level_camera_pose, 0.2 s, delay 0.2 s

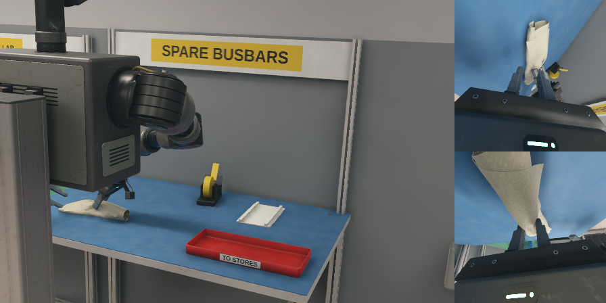R -414 590 1620, -50 81 30, -40 9 -91, 22. L -527 564 1572, 67 58 47, 26 -77 59, 30. Base. Camera 1514, 1 23 97, 100 -4 0
R397648655450581530460509409022 L368641643567558547526423559030 B500500500

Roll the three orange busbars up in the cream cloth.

R398652658450581530460509409012
